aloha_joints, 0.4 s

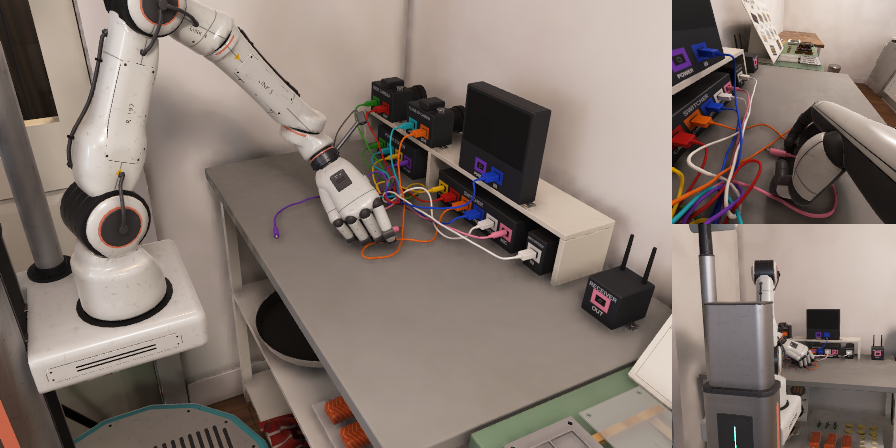R joints -17 16 123 -79 64 153, 598 -28 858, 49 -8 -87, -16 -99 0, 13, tips 25 43 154, 24 93 156, 9 61 106, -14 57 94, -30 55 85. Torso joints 437. Base. Camera 55 -946 1504, 36 78 -51, 91 -42 -1
[-0.295, 0.271, 2.148, -1.372, 1.110, 2.669, 0.10, 0.025, 0.043, 0.154, 0.024, 0.093, 0.156, 0.009, 0.061, 0.106, -0.014, 0.057, 0.094, -0.030, 0.055, 0.085, 0.437, 0.000, 0.000, 0.000]

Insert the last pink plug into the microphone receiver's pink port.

[-0.293, 0.279, 2.147, -1.376, 1.103, 2.679, 0.00, 0.028, 0.072, 0.142, 0.029, 0.068, 0.143, 0.009, 0.061, 0.099, -0.014, 0.057, 0.089, -0.029, 0.056, 0.080, 0.436, 0.000, 0.000, 0.000]
